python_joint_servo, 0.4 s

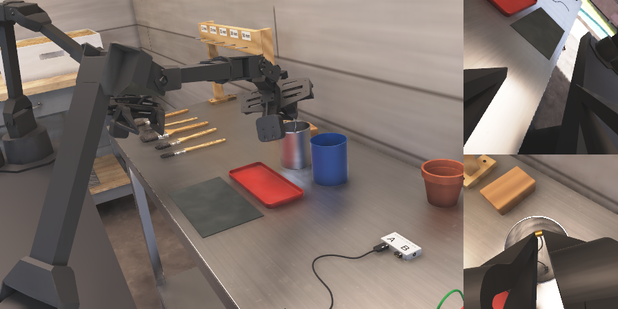R joints 33 36 64 -3 35 165, 618 -113 113, 60 35 -72, 69 -69 23, 6. L joints 34 11 124 95 45 77, 344 106 91, 6 -89 -45, -90 -25 37, 66. Camera 135 -925 436, 35 86 -39, 90 -42 -13
right.servo_j([0.578, 0.635, 1.124, -0.049, 0.615, 2.876])
right.gripper.move(0.006)
left.servo_j([0.592, 0.185, 2.163, 1.657, 0.782, 1.348])
left.gripper.move(0.066)

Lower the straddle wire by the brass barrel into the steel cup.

right.servo_j([0.577, 0.638, 1.133, -0.047, 0.603, 2.868])
right.gripper.move(0.003)
